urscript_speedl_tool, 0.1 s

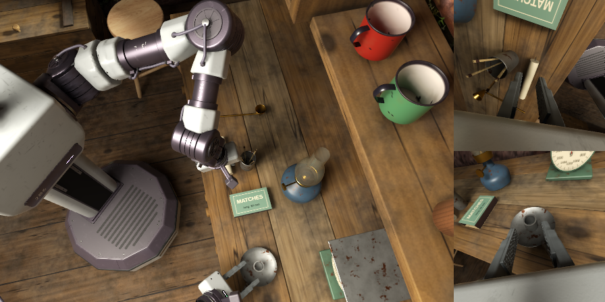R 51 977 15, 67 53 52, 61 0 -80, 46. L -11 957 313, 20 97 15, -94 23 -24, 27. Camera 1016, -1 94 35, 100 1 0

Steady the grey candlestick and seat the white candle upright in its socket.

speedl(in_tool([0.000, 0.000, 0.000, 0.00, 0.00, 0.00]), a=5) # right
rq_move(143) # right
speedl(in_tool([-0.016, 0.000, -0.001, -0.01, -0.06, 0.06]), a=5) # left
rq_move(188) # left
